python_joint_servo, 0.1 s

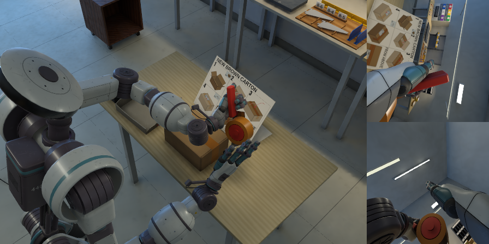R joints 9 4 10 117 -16 25 93, 612 -254 319, 72 60 34, 29 -71 65, 34, tips 73 128 92, 37 175 123, 6 190 126. L joints 85 13 -86 102 152 80 42, 770 -205 420, 69 -53 50, -73 -49 49, 0, tips 84 -118 98, 31 -51 93, 7 -55 85. Torso joints 514. Base. Camera -102 -838 1483, 42 51 -75, 76 -65 -1
right.servo_j([0.161, 0.073, 0.178, 2.038, -0.271, 0.430, 1.621])
right.gripper.move(0.034)
right.move_thumb(0.073, 0.128, 0.092)
right.move_index(0.037, 0.175, 0.123)
right.move_middle(0.006, 0.190, 0.126)
left.servo_j([1.485, 0.220, -1.505, 1.776, 2.657, 1.395, 0.725])
left.gripper.move(0.000)
left.move_thumb(0.084, -0.118, 0.098)
left.move_index(0.031, -0.051, 0.093)
left.move_middle(0.007, -0.055, 0.085)
torso.move(0.514)
base.move(0.000, 0.000, 0.000)

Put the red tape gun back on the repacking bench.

right.servo_j([0.160, 0.073, 0.178, 2.038, -0.271, 0.430, 1.621])
right.gripper.move(0.047)
right.move_thumb(0.102, 0.102, 0.103)
right.move_index(0.035, 0.175, 0.122)
right.move_middle(0.006, 0.186, 0.129)
left.servo_j([1.485, 0.220, -1.501, 1.779, 2.667, 1.397, 0.722])
left.move_thumb(0.084, -0.118, 0.099)
left.move_index(0.032, -0.051, 0.087)
left.move_middle(0.007, -0.057, 0.079)
